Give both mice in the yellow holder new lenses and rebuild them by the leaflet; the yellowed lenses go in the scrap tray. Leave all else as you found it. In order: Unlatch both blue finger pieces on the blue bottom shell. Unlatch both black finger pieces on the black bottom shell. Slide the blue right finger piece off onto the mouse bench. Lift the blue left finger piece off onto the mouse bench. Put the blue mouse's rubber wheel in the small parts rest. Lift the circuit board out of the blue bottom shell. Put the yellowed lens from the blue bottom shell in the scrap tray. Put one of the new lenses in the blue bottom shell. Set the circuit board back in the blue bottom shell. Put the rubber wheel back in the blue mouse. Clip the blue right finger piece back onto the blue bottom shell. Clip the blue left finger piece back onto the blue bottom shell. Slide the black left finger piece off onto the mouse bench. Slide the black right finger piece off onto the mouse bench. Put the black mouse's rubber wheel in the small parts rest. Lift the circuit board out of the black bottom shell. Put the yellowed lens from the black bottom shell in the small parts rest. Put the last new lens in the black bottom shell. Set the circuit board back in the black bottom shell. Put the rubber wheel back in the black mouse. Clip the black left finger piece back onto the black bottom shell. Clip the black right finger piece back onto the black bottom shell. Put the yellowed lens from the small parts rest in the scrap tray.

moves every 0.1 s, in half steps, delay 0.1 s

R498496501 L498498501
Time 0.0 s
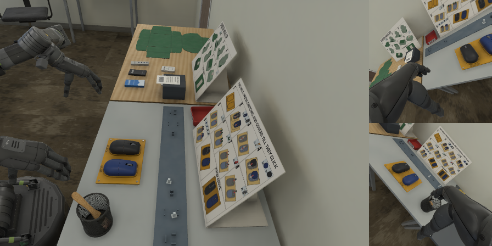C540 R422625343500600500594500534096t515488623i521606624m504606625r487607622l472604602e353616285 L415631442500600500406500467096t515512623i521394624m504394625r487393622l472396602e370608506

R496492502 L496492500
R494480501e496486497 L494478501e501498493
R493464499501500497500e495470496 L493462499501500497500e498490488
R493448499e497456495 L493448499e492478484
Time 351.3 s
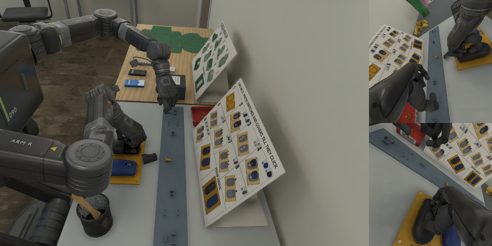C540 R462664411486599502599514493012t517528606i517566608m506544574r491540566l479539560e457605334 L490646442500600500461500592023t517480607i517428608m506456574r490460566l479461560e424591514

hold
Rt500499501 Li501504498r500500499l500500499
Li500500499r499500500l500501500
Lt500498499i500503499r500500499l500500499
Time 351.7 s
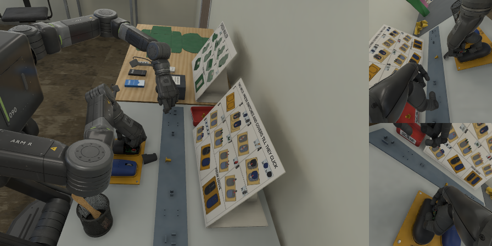C540 R462664411486599502599514493012t517528606i517566608m506544574r491540566l479539560e457605334 L490646442500600500461500592018t516477606i517431607m506456574r490460566l479461559e424591514

Lt501500500i499498501r500500501l500500501
hold
R497498499 Lt500501501i500498501
R497494499
R497488499
R497480499e502484504
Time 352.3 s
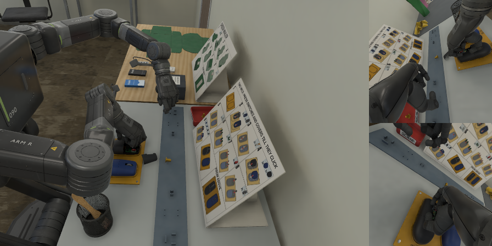C540 R462663411486599501599514492012t517527607i517566608m506544574r491540566l479539560e457605334 L490646442500600500461500592019t517477607i517430608m506456574r490460566l479461560e424591514

R501480493499496498500t500500499 L497498495500496500500
R503486485499490498500t500501499 L494500489500490500500
R510492472501480497500 L492506480500480500500
R516490462503470496500 L490508472501468502500
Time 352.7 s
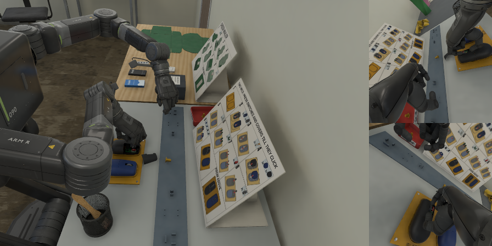C540 R462661410487599500599513497012t517528606i517566608m506544574r491540566l479539560e457602333 L490646441500600500457500590019t517477607i517430608m506456574r490460566l479461560e424590514

R521490453503464496500 L488510464501462502500
R520488451503462496500 L487510462501460502500
R521488453503460496500 L487510462501458502500e514486488
R521488453503460496500 L488510464500458500500
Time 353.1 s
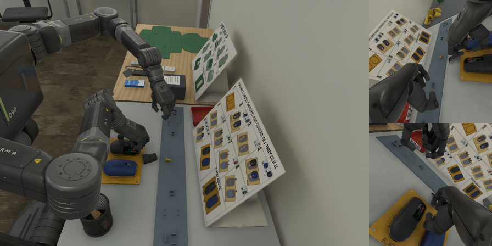C540 R467659401489599499597511521012t517528606i517566608m506544574r491540566l479539560e456600319 L488649434498600500435498576019t517477607i517430608m506456574r490460566l479461560e425589513

R521490450503462496500 L485510463500458500500
R521490450503462496500e472480425 L485512463501458502500
R521490453503462496500 L487512462501458502500
R521488453504460498500 L488510464501458502500
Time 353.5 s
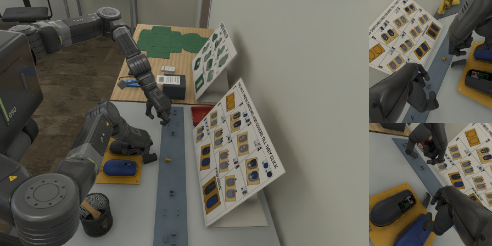C540 R472657392492600498588508546012t517528606i517566608m506544574r491540566l479539560e451596304 L486651427497600500417497555019t517477607i517430608m506456574r490460566l479461560e429588510

R520488451504460498500 L488510464501458502500
R521488450503462496500 L485512463501458502500
R520490451503462496500 L486512464501458502500
R521490453503460496500 L486512464501458502500e539510450
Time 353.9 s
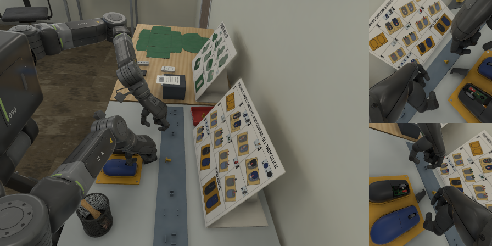C540 R476655382495600498573505568012t517528606i517566608m506544574r491540566l479539560e444593291 L483654420496600500404496529019t517477607i517430608m506456574r490460566l479461560e435591503

R521488453503460496500 L488512464501458502500e539508446
R522488452503462496500 L486512464501458502500e539510441
R521490455503462496500 L486512464501460502500
R521490458503464496500e479498477 L486512464501460502500
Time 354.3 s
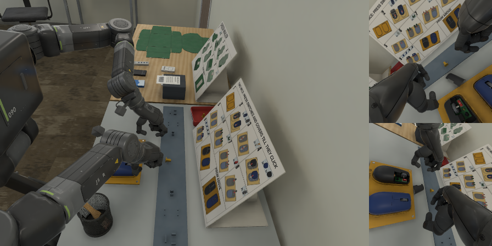C540 R481654372498600499550502587012t517528606i517566608m506544574r491540566l479539560e437590282 L480657412494600498400494497019t517477607i517430608m506456574r490460566l479461560e445594490

R515490465503470496500e485498485 L486510464500460500500
R510492477503480496500 L487510466500458500500
R503496489501488497500 L485514467501458502500
L487512466501458502500
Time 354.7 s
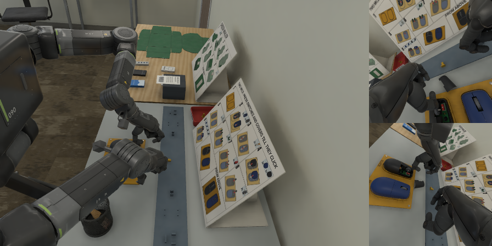C540 R484653367500600501536500593012t517528606i517566608m506544574r491540566l479539560e435590280 L478659406495600497404494473019t517477607i517430608m506456574r490460566l479461560e449597481

L487514471501464502500
L490516476501472502500
L493514486501482502500
hold
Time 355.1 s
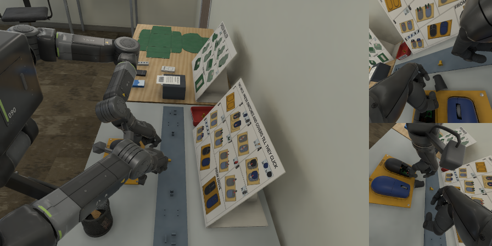C540 R484652367500600501535500594012t517528606i517566608m506544574r491540566l479539560e435591280 L477662400494600496413493452019t517477607i517430608m506456574r490460566l479461560e452602469

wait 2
R498498501
hold
L499498503
L500498504
hold
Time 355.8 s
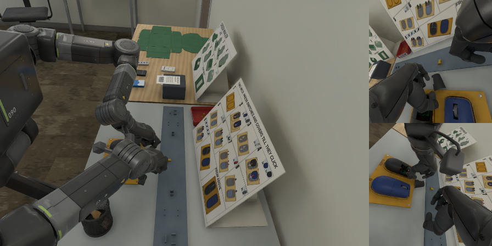C540 R484652366500600500535500594012t517528606i517566608m506544574r491540566l479539560e435591280 L476663400494600496414493450019t517477607i517430608m506456574r490460566l479461560e453603467

hold
hold
L496508500500502500500
L493518499501506497500
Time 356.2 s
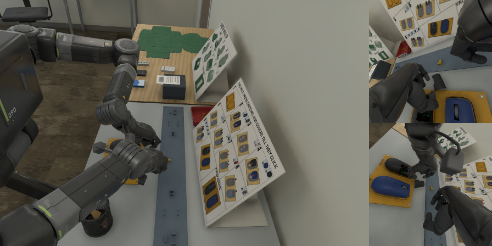C540 R484652366500600500535500594012t517528606i517566608m506544574r491540566l479539560e435591280 L477663400494600496414493450019t517477607i517430608m506456574r490460566l479461560e453603468

L494524501e499506498
L496518502
L498510501
hold
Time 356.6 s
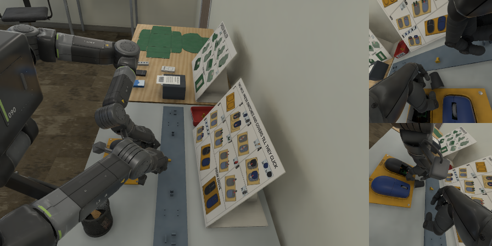C540 R484652366500600500535500594012t517528606i517566608m506544574r491540566l479539560e435591280 L476668400495600497412494452019t517477607i517430608m506456574r490460566l479461560e452604467

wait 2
Lt500494500i500506500
Lt501489500i501511500
L501498502t501489500i502512500
Li501505500
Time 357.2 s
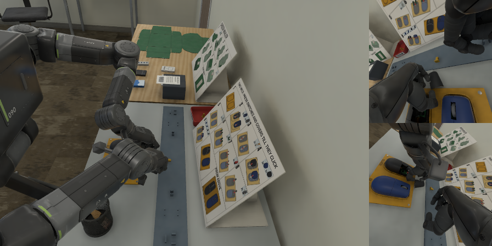C540 R484652366500600500535500594012t517528606i517566608m506544574r491540566l479539560e435591280 L476668400495600497412494452008t517469607i518437608m506456574r490460566l479461560e452604467

Lt500500499i500501499
Lt500504497i500503497m500500499r500500498l500500498
Lt500504498m500500497r500500497
Lt500500499i500505499r500500497l501500497
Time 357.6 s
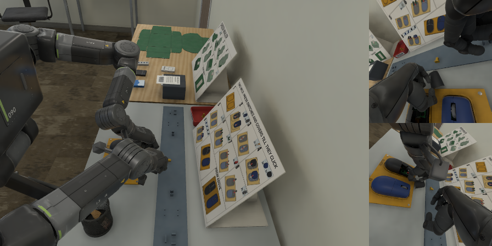C540 R484652366500600500535500594012t517528606i517566608m506544574r491540566l479539560e435591280 L476668400495600497412494452007t517469607i518439608m507456574r490460566l479461560e452604467

Lm500500497r500500497
Li500503500m500500497l500500498
Lm500500497r500499498l500499498
Li501504498
